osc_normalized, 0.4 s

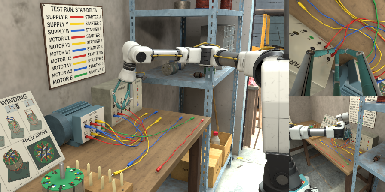R 718 -256 110, 24 -1 -97, -9 99 -4, 6, tips 0 -14 199, 6 4 197, -6 4 198. Base. Camera 74 900 533, 40 -88 -27, -91 -41 -1

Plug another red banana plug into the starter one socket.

[0.055, -0.006, 0.003, -0.005, -0.002, 0.008, 1.00, 0.000, 0.000, 0.000, 0.000, 0.000, 0.000, 0.000, 0.000, 0.000, 0.000, 0.000, 0.000]
